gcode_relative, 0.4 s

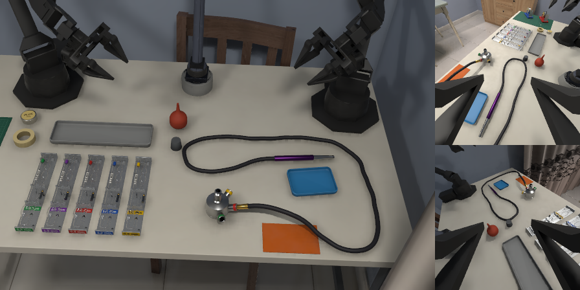R 245 -183 248, 24 80 -56, 93 -36 -12, 66. L 247 300 278, 35 -71 -61, -88 -47 3, 66. Camera 1286 140 1094, -69 -3 -73, -8 100 3

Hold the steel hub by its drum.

T1 G91 G1 X4.2 Y3.8 Z-4.2 A-0.4 B-0.1 C0.3 S66.0
T2 G91 G1 X4.4 Y-1.8 Z-3.5 A1.4 B-1.2 C-0.5 S61.5
